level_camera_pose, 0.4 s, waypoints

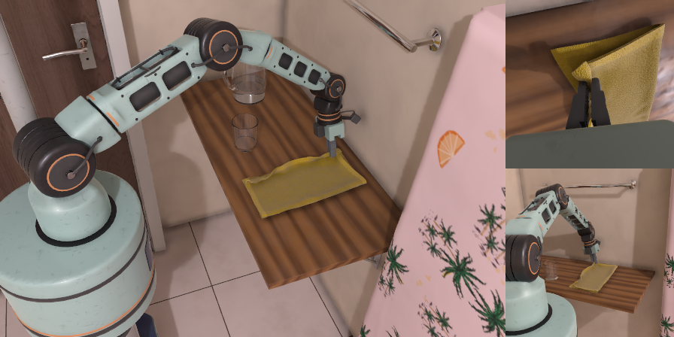R 233 920 1058, 14 97 -19, 34 -23 -91, 4. Camera 939, 0 67 74, 100 0 0
R558730515514597481534477409004

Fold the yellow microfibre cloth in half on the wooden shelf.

R559732517516597481539476411025
